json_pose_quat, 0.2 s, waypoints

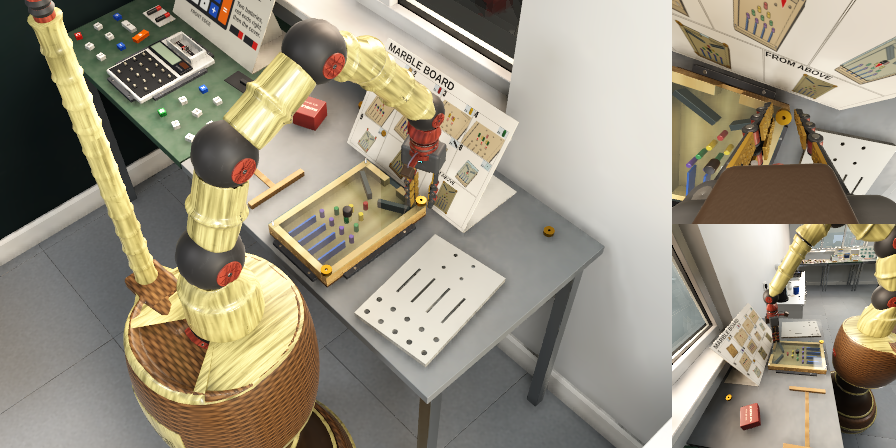R 593 -36 66, 1 0 -100, 31 -95 0, 34. Camera -386 -840 1499, 42 48 -77, 71 -70 -5
{"arm": {"position": [0.593, -0.036, 0.066], "rotation": [0.001, -0.988, -0.155, -0.006], "gripper": 0.034}}

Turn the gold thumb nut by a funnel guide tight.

{"arm": {"position": [0.592, -0.036, 0.066], "rotation": [0.000, -0.916, -0.401, -0.001]}}
